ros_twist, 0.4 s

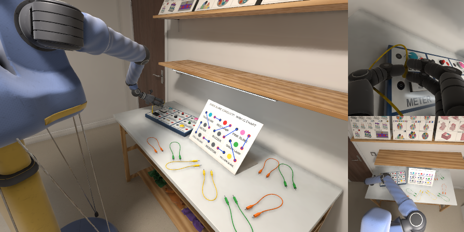R 980 0 74, 65 -54 -54, -38 -84 38, 2, tips 0 -14 159, 15 10 160, -15 11 160. Base. Camera -293 -876 691, 78 46 -42, 51 -86 1

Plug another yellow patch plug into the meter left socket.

twist: {linear: {x: 0.002, y: 0.001, z: -0.035}, angular: {x: 0.00, y: 0.00, z: 0.00}}
gripper: {position: 0.000}
thumb: {thumb_x: 0.000, thumb_y: 0.000, thumb_z: 0.000}
index: {index_x: 0.000, index_y: 0.000, index_z: 0.000}
middle: {middle_x: 0.000, middle_y: 0.000, middle_z: 0.000}
cmd_vel: {linear: {x: 0.000, y: 0.000}, angular: {z: 0.000}}
